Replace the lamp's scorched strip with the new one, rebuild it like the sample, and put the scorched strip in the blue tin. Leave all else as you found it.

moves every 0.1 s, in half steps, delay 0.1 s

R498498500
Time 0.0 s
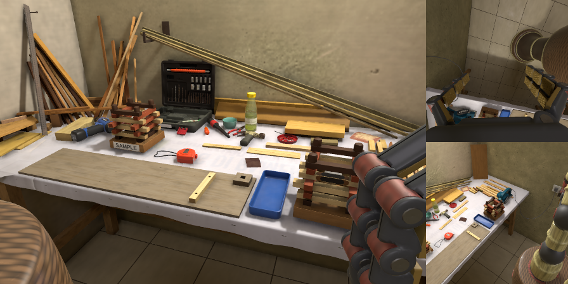C524 R539541279500600500400500505132e458407292

B503499500
B509496500
R498496502 B518493500
B528490500
B535487500
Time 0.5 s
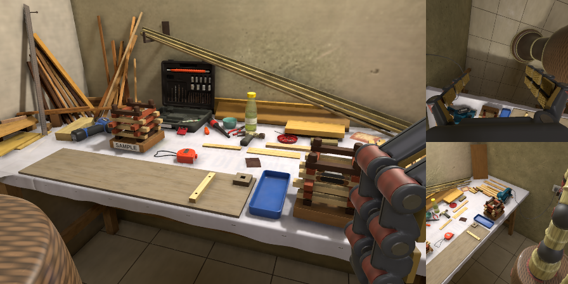C524 R542541285500600501400500505132e461407299

B541484500
B544483501
B545483501
B544483500
B541484500
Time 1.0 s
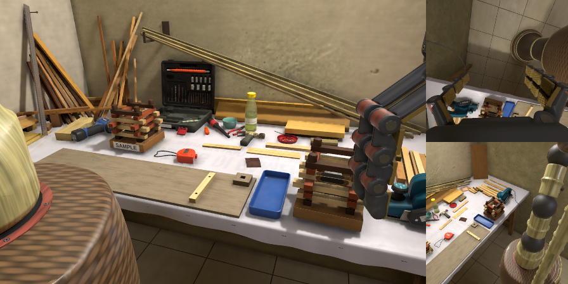C524 R551541306499600500400499505132e469407317

B536486500
B530489500
B521492500
B511496500
hold
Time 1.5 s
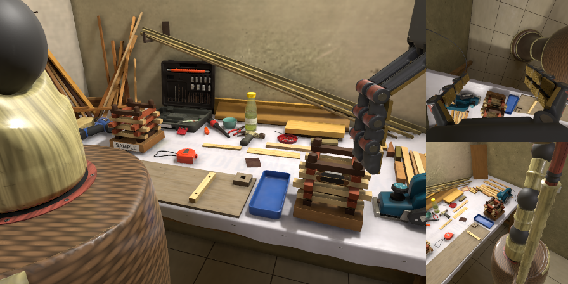C524 R558541323499600500400499505132e476407335

hold
hold
hold
hold
hold
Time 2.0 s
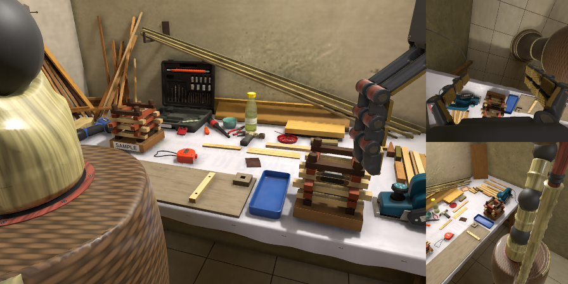C524 R558541322499600500400499505132e476407335

hold
hold
hold
R497498520500502500460
R499502544500506500460
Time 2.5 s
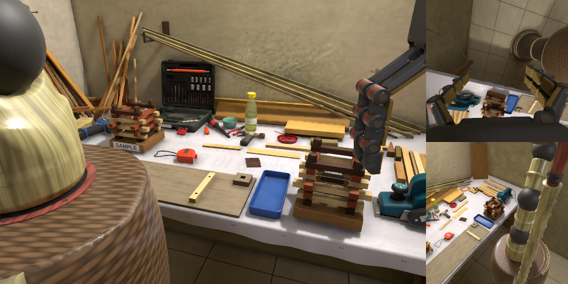C524 R558541323499600500400499505132e476407335

R499504576500508500460
R498506598500510500500
R497506612500512500460
R495508615502512500460
R497508614502512498460
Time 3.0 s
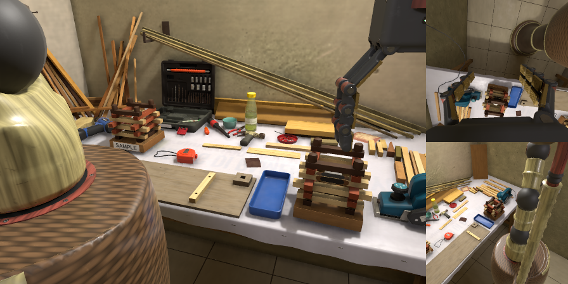C524 R558543348499600499401499515103e477408344

R497508614502512498460
R497506612502514500460
R497506612504514500460
R499506612504512500463
R497506612502512500500
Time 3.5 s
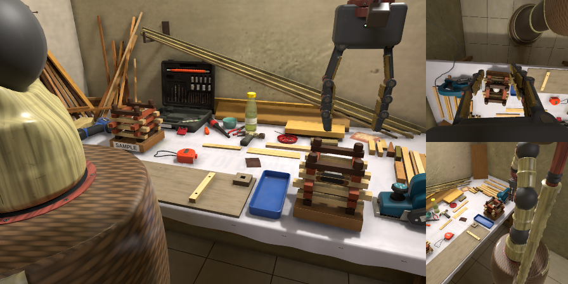C524 R558546379500600499404500527057e480410356

R497506612502512500500
R497506612502512500500
R496506602504512500500
R497504590504512500500
R498502566
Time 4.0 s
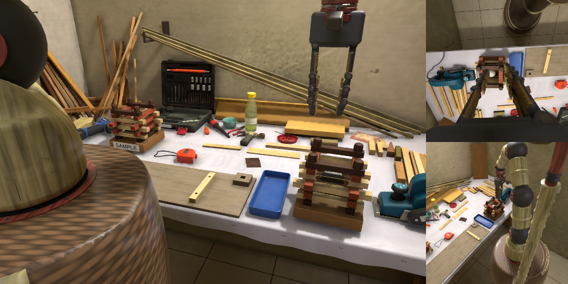C524 R558549408500600499408500538038e484415369

R499500542502504500500
R499498518
hold
hold
hold
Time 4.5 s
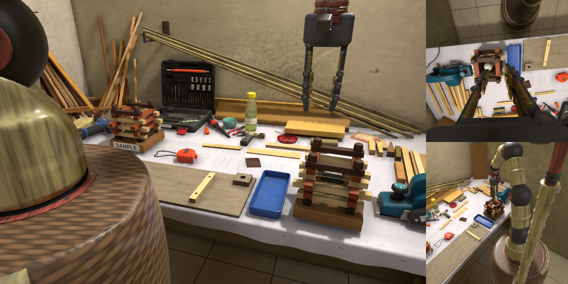C524 R558549414500600500408500540038e485416372

hold
hold
R496494498
R496492496
hold
hold
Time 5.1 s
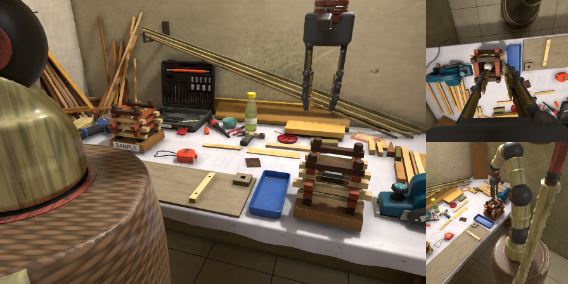C524 R558549414500600500408500540038e484416372

hold
hold
R498502498
R498512498
R496532496500502498500
R496550496
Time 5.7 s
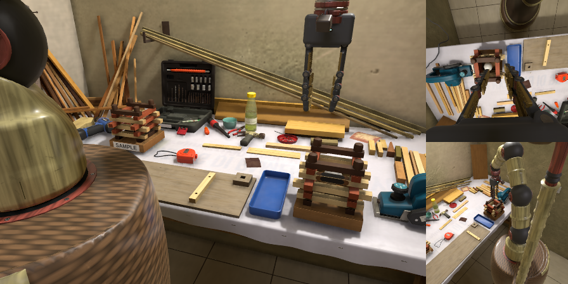C524 R558551413500600500408500540038e486417373

R494566494
R496572494
R496568494500502500500
R496554496
R496532498
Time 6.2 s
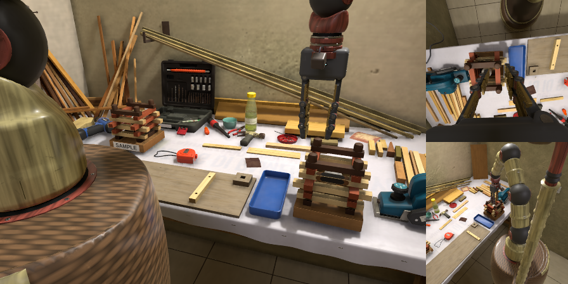C524 R557569413500600500409500541038e493425377

R496516498
R498504498
hold
hold
hold
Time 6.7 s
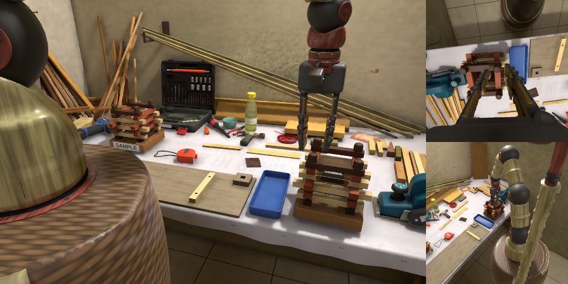C524 R557573413500600500409500541038e495427378

R498514498502498500500
R498530498
R498534498
R500526498
R498514496
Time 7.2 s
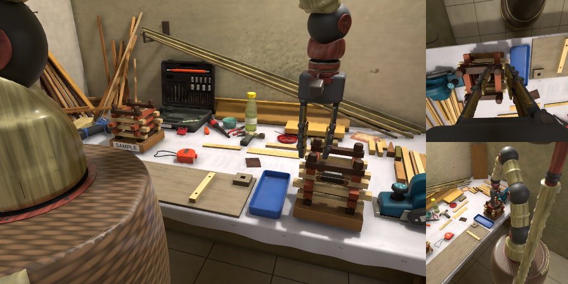C524 R558580413500600500409500540038e498430379

R496502496
hold
R496496498500500500462
hold
hold
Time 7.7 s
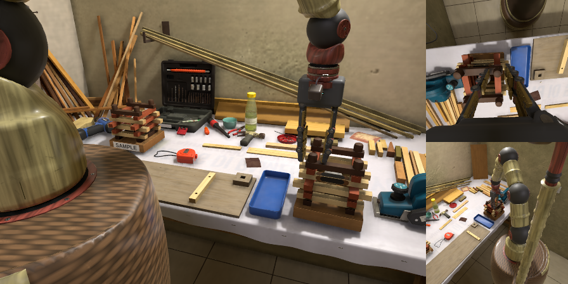C524 R557581413500600500409500540038e498431379

hold
hold
hold
hold
hold
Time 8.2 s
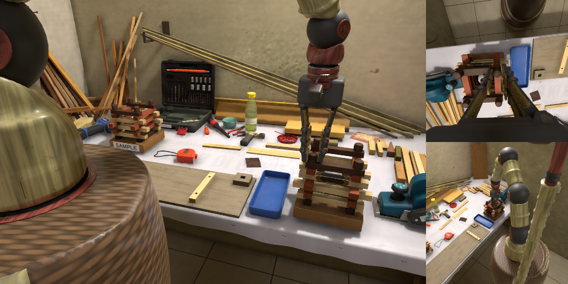C524 R557581413500600500409500540021e498431379

hold
hold
hold
hold
R500494498
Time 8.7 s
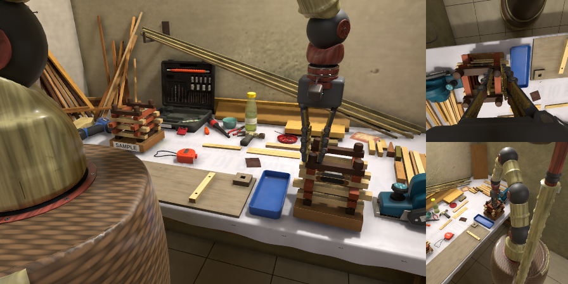C524 R557581413500600500409500540020e498431379

R500490498
R500486498
R498482498
R498484498
R498486498
R498490498
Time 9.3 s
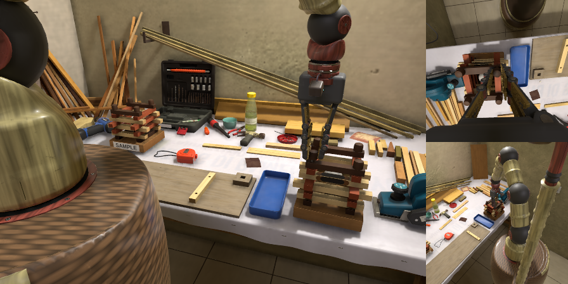C524 R557579413500600500409500540020e497430379

hold
hold
R494488498
R488478501
R474466508500498500500
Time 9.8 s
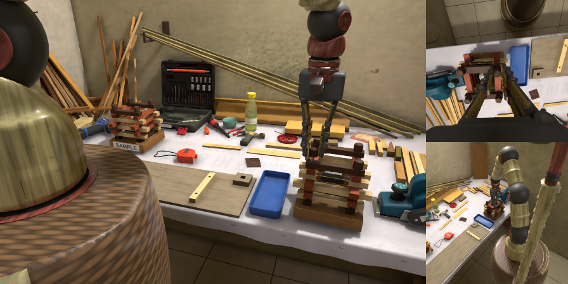C524 R557576413500600500409500540020e495428378

R459464517
R437480526500496500500
R422504535
R414532537500496500500
R418550539500496500500
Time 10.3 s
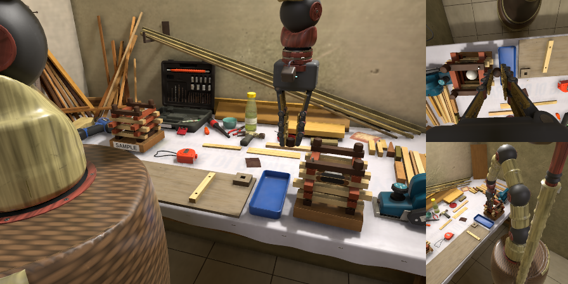C524 R540575421501600500407501538020e486424382

R422566535
R426570533502498502500
R428572530502498502500
R430576530502498500500
R437582526502498500500
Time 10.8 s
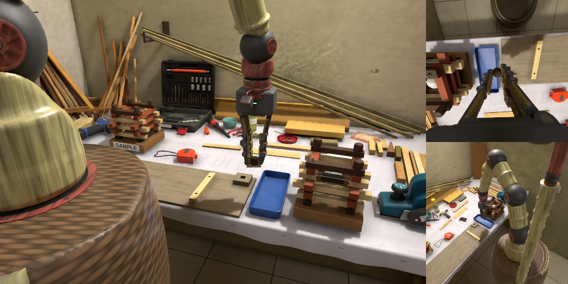C524 R521594431500600499407500536020e485433395

R449584521
R465582514
R480572507502498500500
R492556500
R496540498
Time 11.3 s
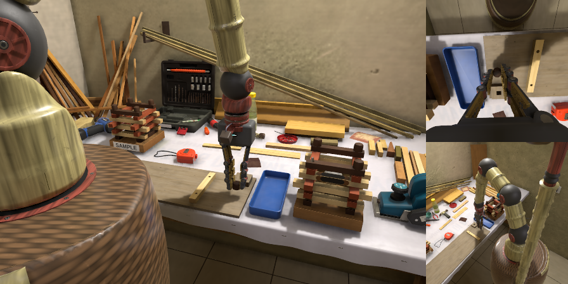C524 R513615434500600500406500534020e488448406

R498524498
R498512498
R498504498
hold
hold
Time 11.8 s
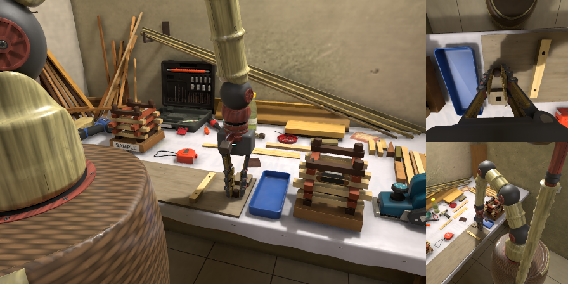C524 R513619434500600500406500534020e489451408

R498500498
R498496498500500500514
hold
hold
hold
hold
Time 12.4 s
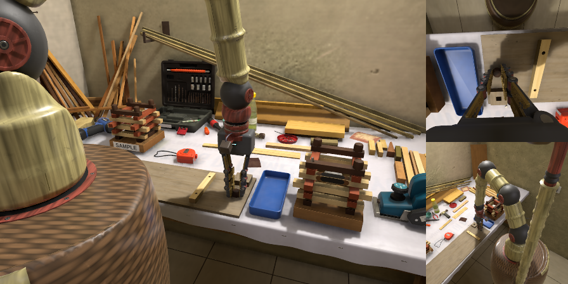C524 R513619434500600500406500534022e489450407

hold
hold
hold
R498494498
R498486498
R498476498
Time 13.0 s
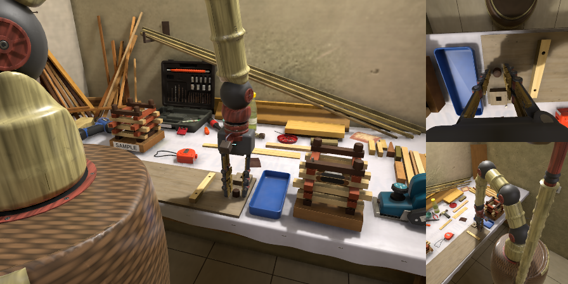C524 R513618434500600500406500534034e489450407

R500452498
R506428498
R520410499500502500500
R534408498
R552412501500502500500
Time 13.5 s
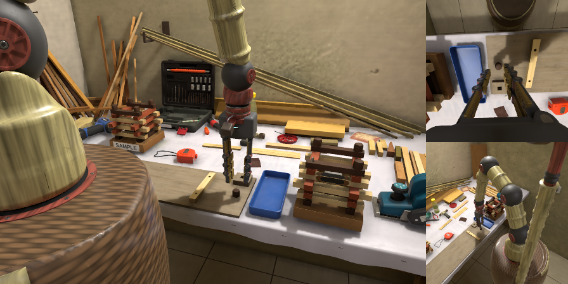C524 R516602434500600500406500535034e485437399

R564418502498504500500
R572422502498504500500
R574424502
R576428499500504500500
R578432499
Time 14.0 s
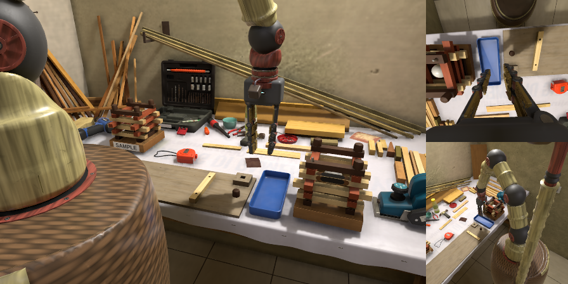C524 R534582435500600500407500537034e486429391

R584444501
R588458501500502498500
R588476501500504498500
R582492501
R566502500500502500500
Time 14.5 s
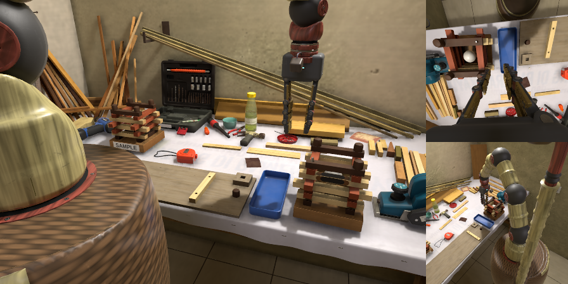C524 R557571436500600500408500540034e495433389

R548506499
R528504498
R512500497
R502496498
hold
